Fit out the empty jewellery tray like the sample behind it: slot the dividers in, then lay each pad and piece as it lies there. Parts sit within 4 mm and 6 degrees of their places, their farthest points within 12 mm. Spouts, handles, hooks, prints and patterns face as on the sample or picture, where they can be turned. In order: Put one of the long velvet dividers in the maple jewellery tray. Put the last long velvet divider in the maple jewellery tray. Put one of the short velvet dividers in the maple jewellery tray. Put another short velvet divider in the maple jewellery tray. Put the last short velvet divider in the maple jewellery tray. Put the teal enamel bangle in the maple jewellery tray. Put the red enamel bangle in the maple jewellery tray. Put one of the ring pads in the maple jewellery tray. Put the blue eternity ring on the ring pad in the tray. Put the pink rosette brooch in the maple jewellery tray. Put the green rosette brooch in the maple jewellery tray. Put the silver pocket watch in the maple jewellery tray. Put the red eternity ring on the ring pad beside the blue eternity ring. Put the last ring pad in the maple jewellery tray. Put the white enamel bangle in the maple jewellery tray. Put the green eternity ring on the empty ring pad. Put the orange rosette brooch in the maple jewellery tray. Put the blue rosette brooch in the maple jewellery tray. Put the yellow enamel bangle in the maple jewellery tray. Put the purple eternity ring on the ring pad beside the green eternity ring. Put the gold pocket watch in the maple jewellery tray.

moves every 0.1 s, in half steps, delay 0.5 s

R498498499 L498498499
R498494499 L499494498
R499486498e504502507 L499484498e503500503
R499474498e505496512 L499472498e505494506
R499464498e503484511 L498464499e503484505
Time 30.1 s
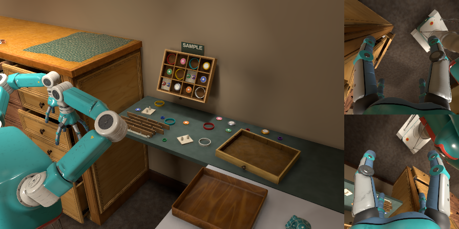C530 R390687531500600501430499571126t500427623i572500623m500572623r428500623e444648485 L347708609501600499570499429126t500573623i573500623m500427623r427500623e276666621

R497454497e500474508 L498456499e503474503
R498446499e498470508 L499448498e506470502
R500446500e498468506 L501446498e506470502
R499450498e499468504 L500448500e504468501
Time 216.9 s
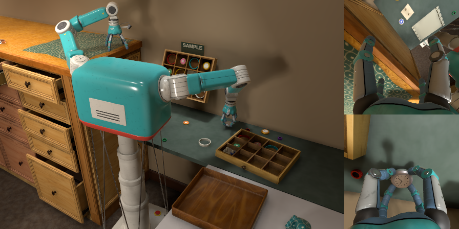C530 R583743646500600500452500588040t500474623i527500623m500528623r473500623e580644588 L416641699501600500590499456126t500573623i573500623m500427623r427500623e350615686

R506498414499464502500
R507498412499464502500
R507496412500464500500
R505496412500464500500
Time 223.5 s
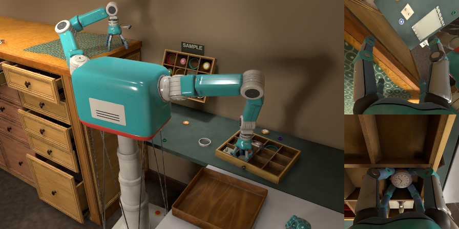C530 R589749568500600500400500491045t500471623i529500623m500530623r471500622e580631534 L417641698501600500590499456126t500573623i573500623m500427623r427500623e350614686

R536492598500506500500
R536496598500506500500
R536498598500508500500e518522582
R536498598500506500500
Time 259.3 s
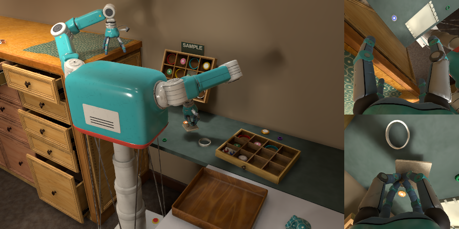C530 R528732626523597509411517542008t500490622i511500623m500511623r490500623e567640589 L415640683501600500589499454126t500573623i573500623m500427623r427500623e348614672

hold
R516498488500506500500 B500500500
R536498477499512502500
R558498467499518502500
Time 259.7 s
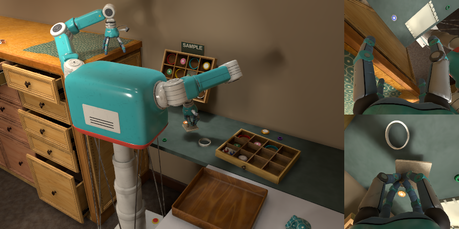C530 R528732626523597509411517542008t500490622i511500623m500511623r490500623e567640588 L415641683501600500589499454126t500573623i573500623m500427623r427500623e348614672

R571496450501524502500 L501496496
R582496440501528502500
R587496444499528502500
R590498449499528502500 L498500501
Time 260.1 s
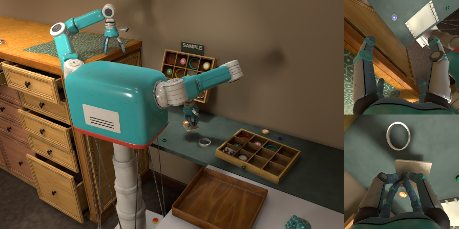C530 R532732625522597507412517545008t500490622i511500623m500511623r490500623e569640586 L415641684501600500589499455126t500573623i573500623m500427623r427500623e348614672

R590498449499530502500e516482423
R589498445499530502500m501477486e511480426
R590496443500530500500m501478486
R591496443498530499500m501477486
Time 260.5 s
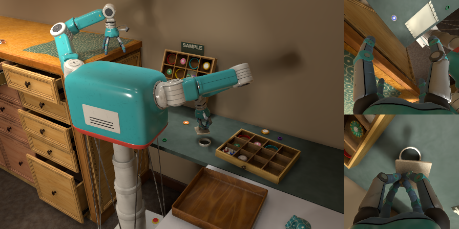C530 R549732612522598503423515562008t500490622i511500623m500511623r490500623e577637567 L415640683501600500589499454126t500573623i573500623m500427623r427500623e349614672

R591498445498530499500m501477485 L501498498
R591498445500530500500
R591498445501530498500
R591498443499530498500
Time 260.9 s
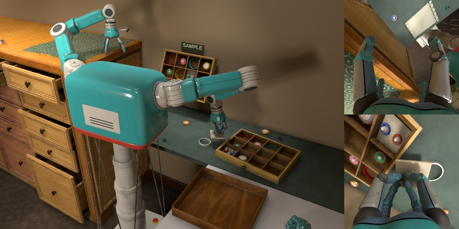C530 R569732600521598498439514578008t500490622i511500623m500511623r490500623e580633550 L415641683501600500589499454126t500573623i573500623m500427623r427500623e348615672

R591498445499530498500e497492476
R589498445499530498500
R588498447499530498500
R584506447499528498500m501477485
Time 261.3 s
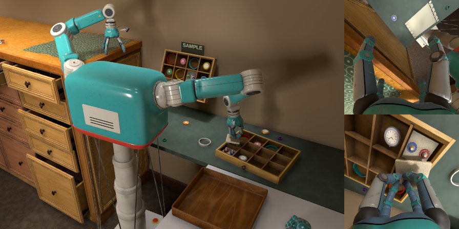C530 R589732587520598493458515590008t500490622i511500623m500511623r490500623e580632537 L415641683501600500589499454126t500573623i573500623m500427623r427500623e348615672

R574510453499524498500m501477485
R551518467499516498500m501477485
R530522484501510498500m501477485
R512516493m501477485
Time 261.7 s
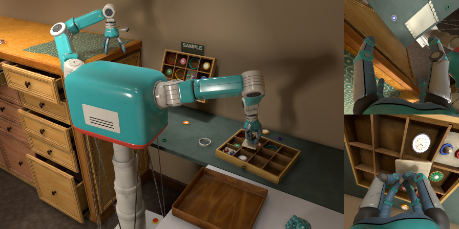C530 R609732575519597487480516597008t500490622i511500623m500511623r490500623e579631532 L415641683501600500589499454126t500573623i573500623m500427623r427500623e348614672

Rm501477485
Rm501477485
R498498499m501477485
Ri477499485m501477485r523499484
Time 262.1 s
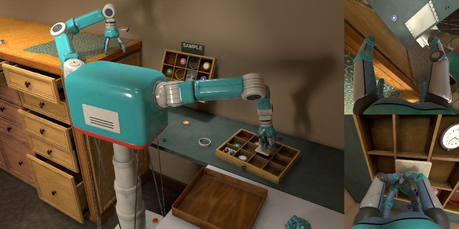C530 R621736567518597484493517598008t500490622i511500623m500511623r490500623e580635533 L415641683501600500589499454126t500573623i573500623m500427623r427500623e348614672

Ri477499485m501477485r523499484
Ri477499485m501477485r523499484
Ri477499485m501477485r523499484
Ri477499485m501477485r523499484
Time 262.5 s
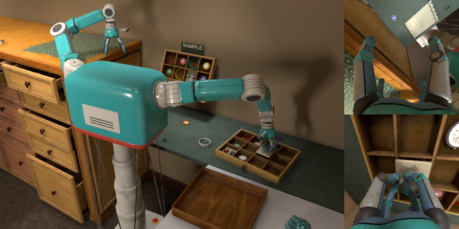C530 R621737567518597484494517598008t500490622i511500623m500511623r490500623e580635534 L415641683501600500589499454126t500573623i573500623m500427623r427500623e348614672

Ri477499485m502477485r523499484
R499498498i477499485m502477485r523499484
R497502497i477499485m502477485r523499484
R497506497i477499485m502477485r523499484
R496508499i477499485m502477485r523499484
R498508499i477499485m502477485r523499484
R499510498i477499485m502477485r523499484
R501510498i477499485m502477485r523499484
R501508498i477499485m502477485r523499484
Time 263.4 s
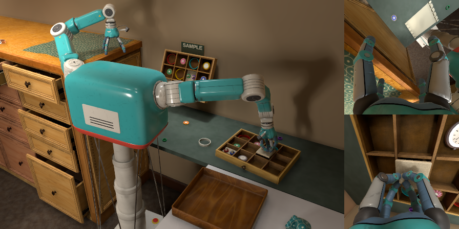C530 R621738567518597484494517598008t500490622i511500623m500511623r490500623e580636534 L415641683501600500589499454126t500573623i573500623m500427623r427500623e348614672

R498508499i477499485m502477485r523499484
R498508499i477499485m502477485r523499484
R500508500i477499485m502477485r523499484
R501508498i477499485m502477485r523499484
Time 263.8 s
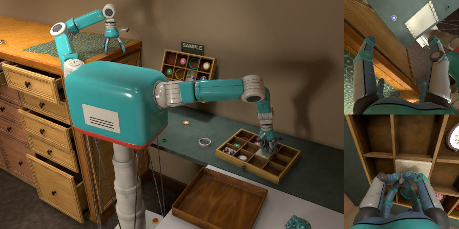C530 R621740567518597484494517598008t500490622i511500623m500511623r490500623e580637535 L415641683501600500589499454126t500573623i573500623m500427623r427500623e348614672

R499510498i477499485m502477485r523499484
R498510499i477499485m502477485r523499484
R500508500i477499485m502477485r523499484
R500508500i477499485m502477485r523499484
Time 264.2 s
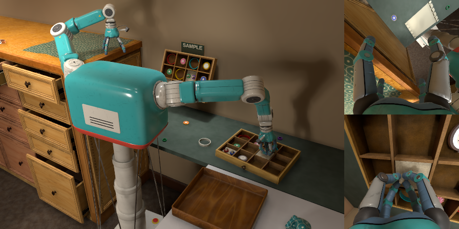C530 R621743567518597484494517598008t500490622i511500623m500511623r490500623e580639536 L415641683501600500589499454126t500573623i573500623m500427623r427500623e348614672

R499508498i477499485m502477485r523499484
R499508498i477499485m502477485r523499484
Ri477499485m502477485r523499484
R500498500i477499485m502477485r523499484
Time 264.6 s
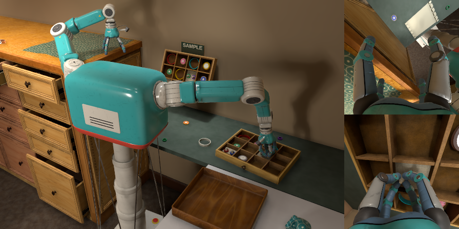C530 R621745567518597484494517598008t500490622i511500623m500511623r490500623e581640537 L415641683501600500589499454126t500573623i573500623m500427623r427500623e348614672

R500498500i477499485m502477485r523499484
Ri477499485m502477485r523499484
Ri477499485m502477485r523499484
Ri477499485m502477485r523499484
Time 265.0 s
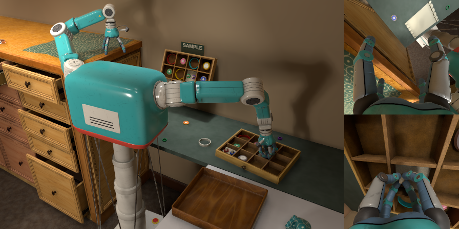C530 R621747567519597484494517598008t500489622i511500623m500511623r490500623e581641538 L415641683501600500589499454126t500573623i573500623m500427623r427500623e348614672

Ri477499485m502477485r523499484
Ri478499486m502478485r522499485
Rt500507496i489500494m501489494r511500494
Rt500499500i500500501m500500501r500500501
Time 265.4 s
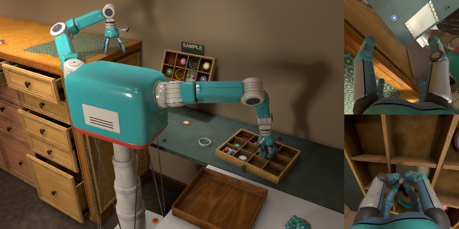C530 R621747567518597484494517598008t500489622i511500623m500511623r490500623e581641538 L415641683501600500589499454126t500573623i573500623m500427623r427500623e348614672

Rt500498500i502500500m500502500r499500500
Rt500498500i502500500m500502500r498500500
Rr499500499
hold
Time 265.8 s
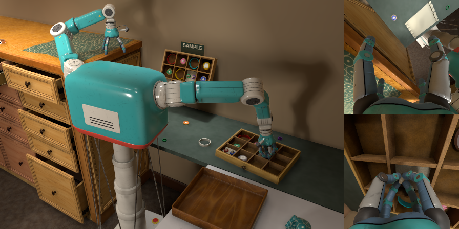C530 R621747567518597484494517598008t500489622i511500623m500511623r490500623e581641538 L415641683501600500589499454126t500573623i573500623m500427623r427500623e348614672

hold
R498480499
R498464499
R501472498i501500500m500501500r498500500
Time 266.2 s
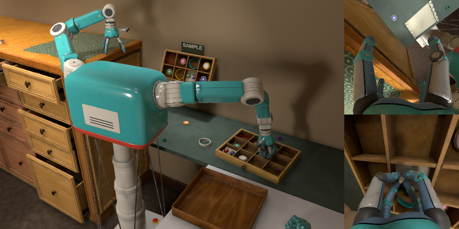C530 R621747567518597485494517598013t500487623i513500623m500513623r487500624e581641538 L415641683501600500589499454126t500573623i573500623m500427623r427500623e348614672

Rt500499500
hold
Rm500501500
R494494500t500496501i504500500m500505500r496500500
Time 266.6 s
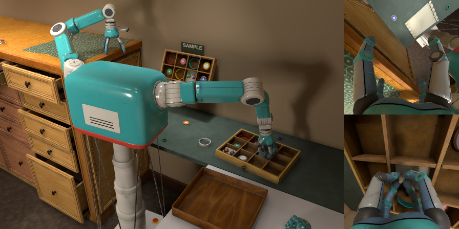C530 R621745567518597485494517598013t500487623i514500623m500513623r487500623e580639536 L415641683501600500589499454126t500573623i573500623m500427623r427500623e348614672

R472478509501494502500t500487501i512500500m500513500r488500500
R449464518500486506500t500480500i520500500m500521500r480500500
R426468526500480508500t500475500i526500500m500526500r474500500
R411482533502478509500t500473500i529500500m500528500r471500500
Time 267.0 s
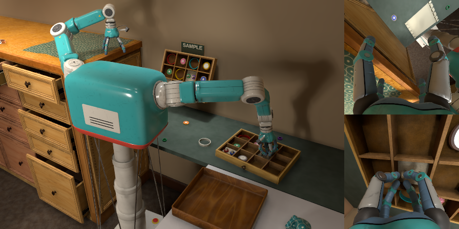C530 R621743567518597484494517598015t500486623i515500623m500514623r485500623e580639536 L415641683501600500589499454126t500573623i573500623m500427623r427500623e348614672

R406492535504476509500t500473500i529500500m500529500r471500500
R405498535502476509500t500479499i523500499m500522499r477500499
R405498535502476509500t500488499m500514499e502498515
R406496535504476509500i506500499r494500499e502498521
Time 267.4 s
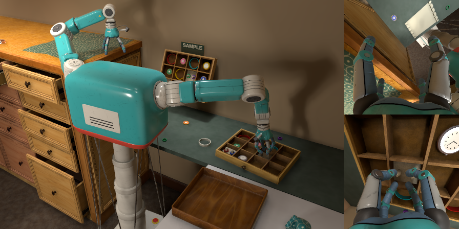C530 R613738570517598486486517598044t500471623i527500623m500528623r473500623e580634532 L415641683501600500589499454126t500573623i573500623m500427623r427500623e348614672

R406496535504476509500e503500526
R407498533504476509500
R405498533504476509500
R405498533504476509500
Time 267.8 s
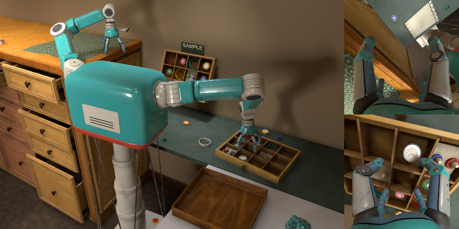C530 R595737577513599489470514594100t500442624i556500624m500556624r444500624e579634532 L415641683501600500589499454126t500573623i573500623m500427623r427500623e348614672

R406500535504476509500
R409502534504476507500
R416510530505478506500e498522558
R430520526505482506500e496526555
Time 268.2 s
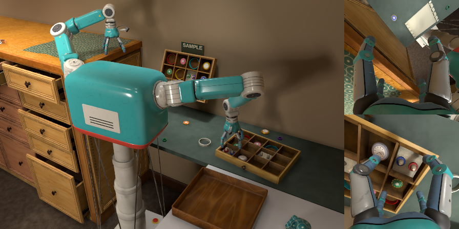C530 R572737586507600494451509586111t500438623i562500623m500562623r438500623e580634539 L415641683501600500589499454126t500573623i573500623m500427623r427500623e348614672

R454528516503488505500e495526544
R479530507501494502500e499526527
R493518502
R498504499
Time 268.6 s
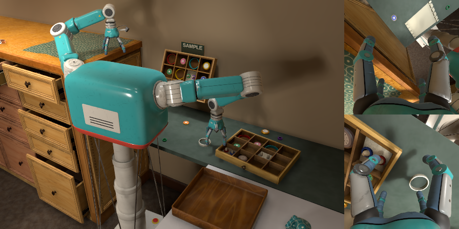C530 R552738594502600498435503576111t500438623i562500623m500562623r438500623e580639551 L415641683501600500589499454126t500573623i573500623m500427623r427500623e348614672

hold
hold
hold
hold
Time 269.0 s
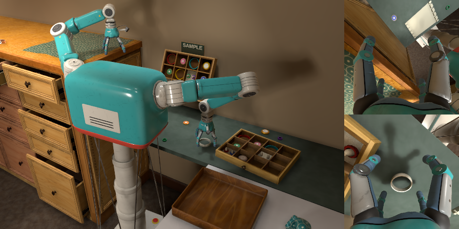C530 R543744598500600500429500571111t500438623i562500623m500562623r438500623e580644557 L415641683501600500589499454126t500573623i573500623m500427623r427500623e348614672

R500498500
hold
hold
hold
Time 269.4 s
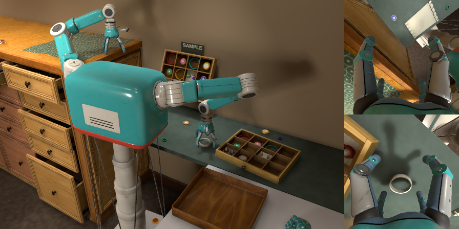C530 R543744598500600500429500571111t500438623i562500623m500562623r438500623e580644557 L415641683501600500589499454126t500573623i573500623m500427623r427500623e348614672

R502516501
R504532501
R502534499
R500526500
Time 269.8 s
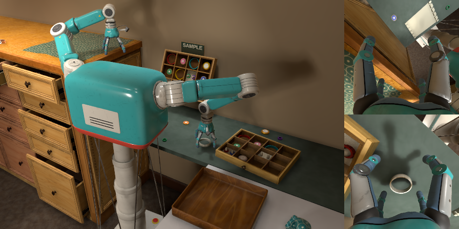C530 R543745598500600500429500571111t500438623i562500623m500562623r438500623e580644557 L415641683501600500589499454126t500573623i573500623m500427623r427500623e348614672

R498514499
hold
hold
hold
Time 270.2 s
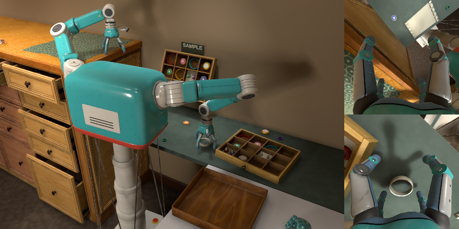C530 R544749598500600500429500571111t500438623i562500623m500562623r438500623e579648559 L415641683501600500589499454126t500573623i573500623m500427623r427500623e348614672

Rt500507500i495500500m500495500r506500500
hold
Ri495500500m500495500
Ri495500500m500495500r504500500
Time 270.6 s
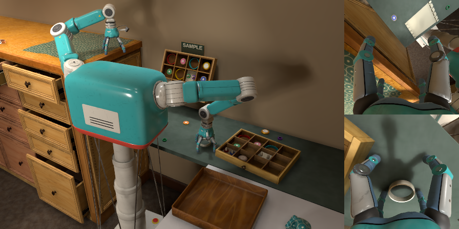C530 R544752598500600500429500571111t500438623i562500623m500562623r438500623e579649559 L415641683501600500589499454126t500573623i573500623m500427623r427500623e348614672

hold
Rt500501500
Rt500498500i498500500r503500500
Rt500502501i492500501m500492501r509500501
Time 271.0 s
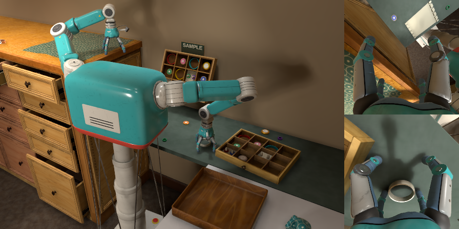C530 R544752598500600500429500571101t500444623i558500623m500558623r443500623e579649559 L415641683501600500589499454126t500573623i573500623m500427623r427500623e348614672

Rt500507500i487500500m500486500r515500500
Rt500509501i486500500m500484500r516500500
Rt500499500i506500500m500499500r499500500
Ri510500500r499500500
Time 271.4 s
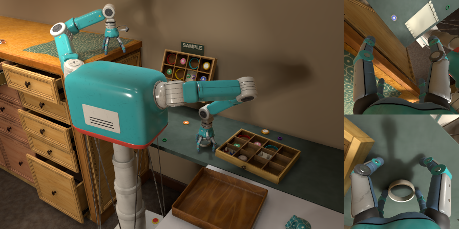C530 R544752598500600500429500571098t500445623i554500623m500556623r444500623e579649559 L415641683501600500589499454126t500573623i573500623m500427623r427500623e348614672

hold
hold
R501478498m500498500r502500500
R501458498
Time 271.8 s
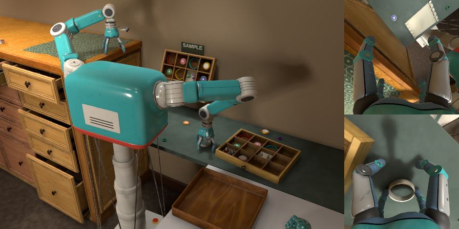C530 R544752598500600500429500571090t500451624i542500623m500554623r447500623e579649559 L415641683501600500589499454126t500573623i573500623m500427623r427500623e348614672

R505438497m500497500r503500501
R515428492500498500500
R545442475r504500501
R574466461500496500500m500497500r504500500
